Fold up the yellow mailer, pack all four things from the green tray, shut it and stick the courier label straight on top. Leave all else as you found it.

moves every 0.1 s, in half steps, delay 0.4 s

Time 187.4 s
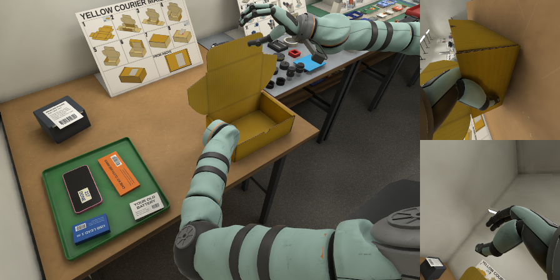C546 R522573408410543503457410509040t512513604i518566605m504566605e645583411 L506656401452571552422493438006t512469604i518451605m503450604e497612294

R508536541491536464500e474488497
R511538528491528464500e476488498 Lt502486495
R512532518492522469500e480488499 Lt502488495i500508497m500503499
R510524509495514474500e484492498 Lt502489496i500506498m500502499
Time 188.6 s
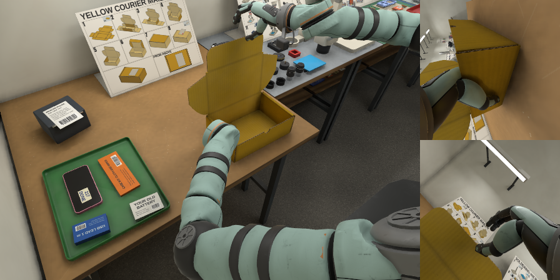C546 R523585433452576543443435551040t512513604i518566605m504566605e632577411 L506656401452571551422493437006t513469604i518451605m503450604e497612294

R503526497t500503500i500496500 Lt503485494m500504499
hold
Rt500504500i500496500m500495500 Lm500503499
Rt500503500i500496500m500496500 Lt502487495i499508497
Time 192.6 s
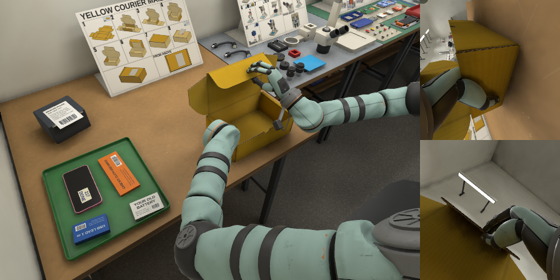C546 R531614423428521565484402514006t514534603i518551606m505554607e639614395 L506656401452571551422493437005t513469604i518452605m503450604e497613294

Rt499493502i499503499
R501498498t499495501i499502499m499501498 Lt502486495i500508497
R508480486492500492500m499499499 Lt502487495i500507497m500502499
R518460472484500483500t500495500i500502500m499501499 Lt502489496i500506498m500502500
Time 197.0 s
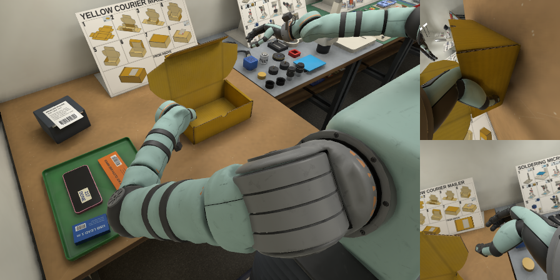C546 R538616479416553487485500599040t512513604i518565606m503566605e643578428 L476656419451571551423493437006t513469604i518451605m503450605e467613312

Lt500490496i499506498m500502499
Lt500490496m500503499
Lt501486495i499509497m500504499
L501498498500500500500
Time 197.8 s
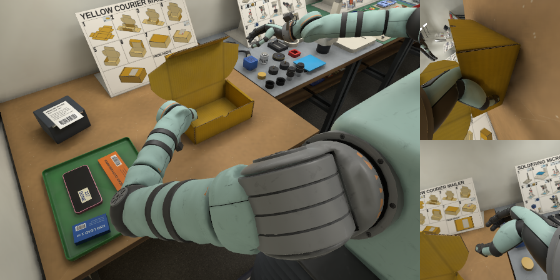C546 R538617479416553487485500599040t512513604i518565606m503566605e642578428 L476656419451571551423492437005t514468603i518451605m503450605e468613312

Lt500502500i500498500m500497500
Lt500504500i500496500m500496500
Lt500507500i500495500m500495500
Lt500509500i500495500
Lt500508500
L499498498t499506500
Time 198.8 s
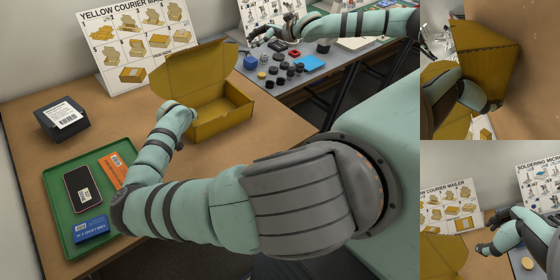C546 R538617479416553487485500599040t512513604i518565606m503566605e642578428 L476656419451571551423492437024t513479604i518443605m503443605e468613312

L508424469488510476500i500496500m500496500
L504410462477504469500t501498500i500498500m500498500
L480420449469500469500t500503500i500494500m500493500
L448444432464500470500t500499500i500499500m500498500
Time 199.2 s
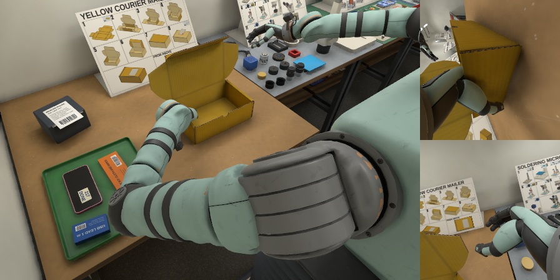C546 R538617479416553487485500599040t512513604i518565606m503566605e642578428 L477654419453572551422493438030t512484605i518441605m503442605e466611312

L428462421462500471500t500506500i500494500m500494500
L416472418463500474500t500501500i500498500m500498500
L412484419471500478500t500506500i500494500m500494500
L413498421477500484500t500501500i500499500m500498500
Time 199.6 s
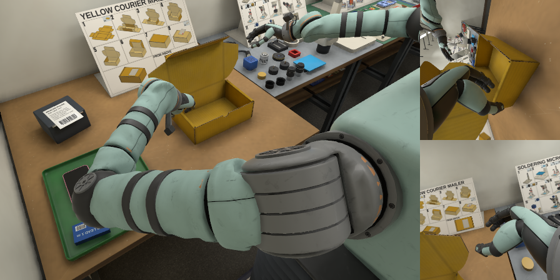C546 R538617479416553487485500599040t512513604i518565606m503566605e642578428 L476638410471587541419500441034t513484605i518438605m503438605e456597309

L413508421481498487500t500506500i500495500m500495500
L413510421482498489500t500502500i500499500m500499500
L422520428484498490500t500506500i500494500m500495500
L433532439486498490500t500510500i500490500m500491500
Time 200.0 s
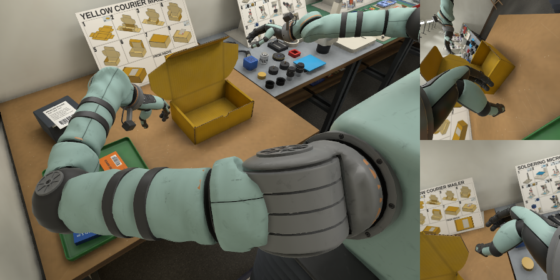C546 R538617479416553487485500599040t512513604i518565606m503566605e642578428 L459633392488598517419501441042t512488605i518433605m503433605e450586301

L457546460489498495500t500512500i500488500m500489500
L484558481
L498544493
L501514498
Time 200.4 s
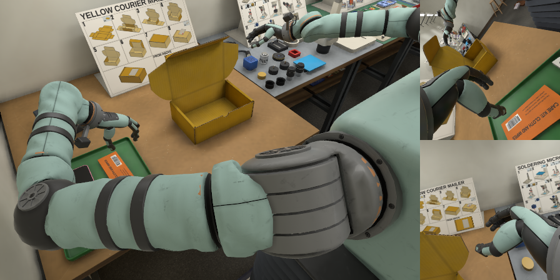C546 R538617479416553487485500599040t512513604i518565606m503566605e642578428 L441637375498600505420501440050t512492605i518430605m503429605e449585295

L502498499500500500500
L502496499
hold
hold
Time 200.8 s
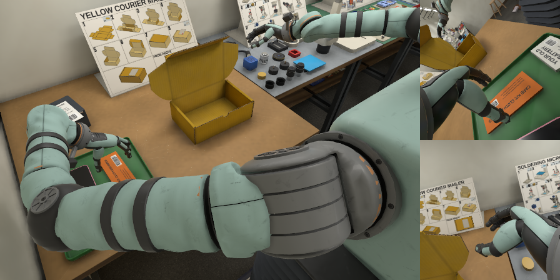C546 R538617479416553487485500599040t512513604i518565606m503566605e642578428 L435648370500600500421500439073t512504605i518418605m503419605e451589297

hold
hold
L503494497
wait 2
L502518499m500499500
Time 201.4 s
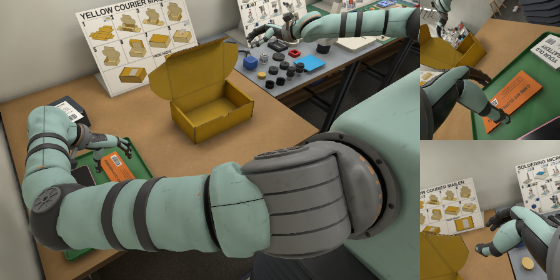C546 R538617479416553487485500599040t512513604i518565606m503566605e642578428 L435648370500600500421500439073t512504605i518418605m503418605e451590297

L502536499
L501542498
L501540498
L501526498
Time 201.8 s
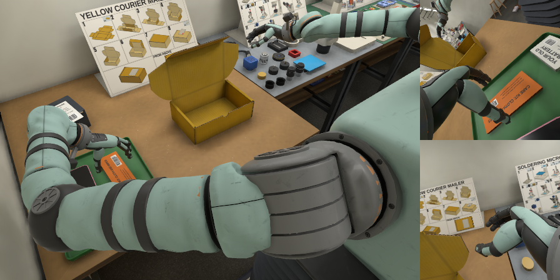C546 R538617479416553487485500599040t512513604i518565606m503566605e642578428 L435648370500600500421500439073t512504605i518418605m503418605e451589296

L501512498
hold
L503498497
Lt500498500i500503500m500503500
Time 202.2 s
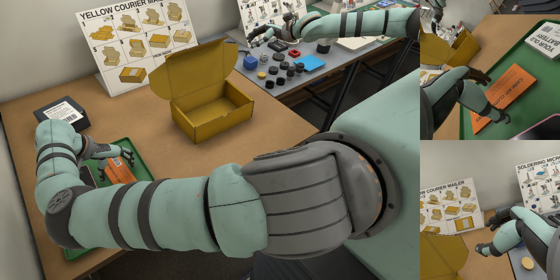C546 R538617479416553487485500599040t512513604i518565606m503566605e642578428 L435658370501600500421500439074t512504605i518418605m503418605e453594299

Lt500496500i500505500m500505500
hold
Lt500496500i500504500m500505500
Lt500496500i500505500m500505500
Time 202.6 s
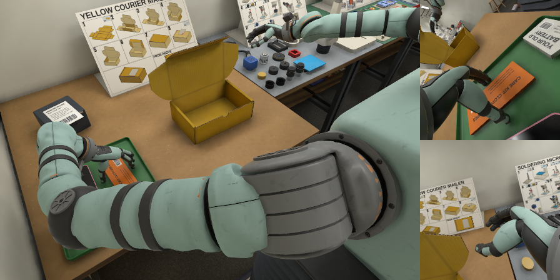C546 R538617479416553487485500599040t512513604i518565606m503566605e642578428 L435659370500600500421500439074t512504605i518418605m503418605e453595300

Li500505500m500505500
Lt500497500i500505500m500505500
Lt500497500i500505500m500505500
Lt500497500i500505500m500505500
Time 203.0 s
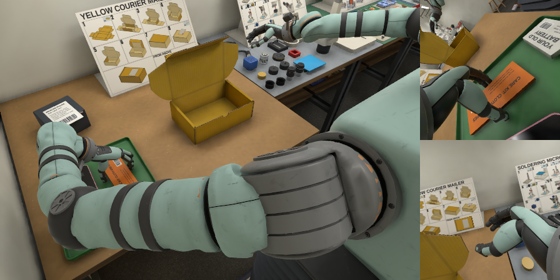C546 R538617479416553487485500599040t512513604i518565606m503566605e642578428 L435659370500600500421500439063t512499605i518423605m503423605e453595300

Lt500501500i501500500m501500500
Lt500494500i500503500m500501500
Lt501487500i500507500m500503500
Lt501482499i499510499m500505499
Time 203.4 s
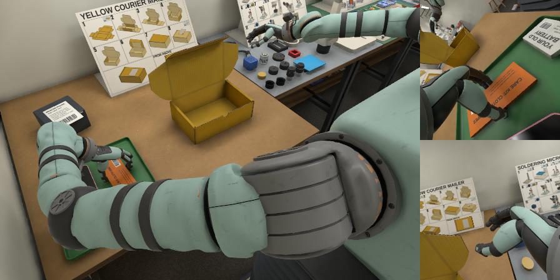C546 R538617479416553487485500599040t512513604i518565606m503566605e642578428 L435659370500600500421500439056t513497605i518429605m503428605e453595300

hold
Lt501483499i499512499m500507499
hold
hold
hold
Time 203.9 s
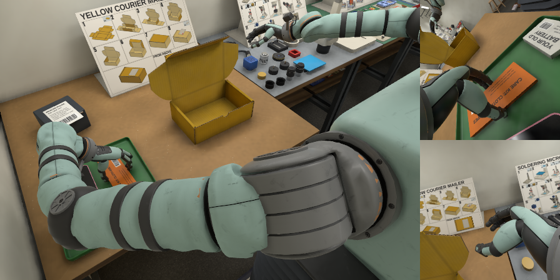C546 R538617479416553487485500599040t512513604i518565606m503566605e642578428 L435659370500600500421500439054t513495605i518429605m503429605e453595300

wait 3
L501486498
L501472498
L502452499
L502438499
L502432499
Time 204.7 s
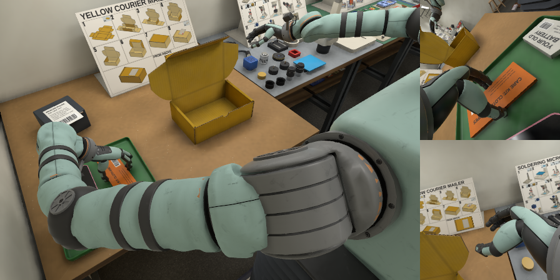C546 R538617479416553487485500599040t512513604i518565606m503566605e642578428 L435659370500600500421500439053t513495605i517430605m503430605e453595300

L502434499e487464494
L501460498t499483499i500511499
L500486500
hold
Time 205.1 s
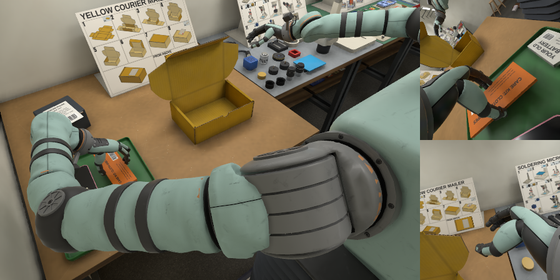C546 R538617479416553487485500599040t512513604i518565606m503566605e642578428 L435650370500600500421500439053t513495605i517430605m503430605e451591297

L502496499
L503496497
hold
hold
